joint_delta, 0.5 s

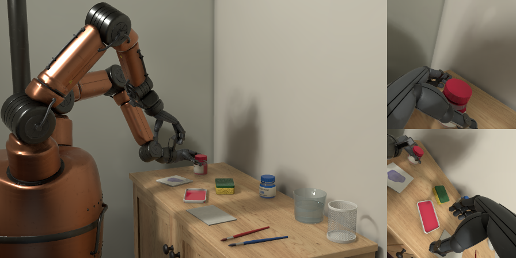R joints -34 47 15 112 88 -35 -82, 400 168 204, -3 -1 -100, 93 38 -3, 66, tips 13 0 104, 18 78 105, 3 79 106, -10 79 102. L joints 56 63 16 99 -15 -61 47, 537 483 54, 91 -14 -39, -17 -98 -4, 81, tips 13 9 103, 18 -88 105, 4 -88 105, -10 -88 102. Torso joints 144. Camera 352 -1654 618, 7 98 -20, 100 -7 0

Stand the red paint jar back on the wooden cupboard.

R500500500500500500500499t500500500i500500500m500501500r500500500 L527347516643518508509500t500500500i500500500m500500500r500500500
